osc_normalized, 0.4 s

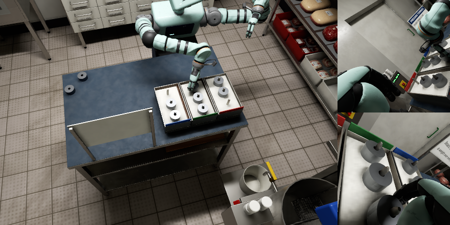R 631 -23 950, 1 1 -100, 74 -67 0, 47, tips 13 10 104, 18 70 105, 3 70 105. L 471 312 1117, 38 -22 -90, -78 45 -44, 24, tips 12 -21 105, 18 -57 105, 4 -57 105. Base. Camera 1411 -333 2075, -49 10 -87, 20 98 0

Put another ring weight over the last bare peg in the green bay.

[-0.001, 0.000, -0.053, 0.000, 0.000, 0.000, 0.20, 0.000, 0.000, 0.000, 0.000, 0.000, 0.000, 0.000, 0.000, 0.000, 0.000, 0.000, 0.000, 0.000, 0.000, 0.000, 0.41, 0.000, 0.000, 0.000, 0.000, 0.000, 0.000, 0.000, 0.000, 0.000, 0.000, 0.000, 0.000]
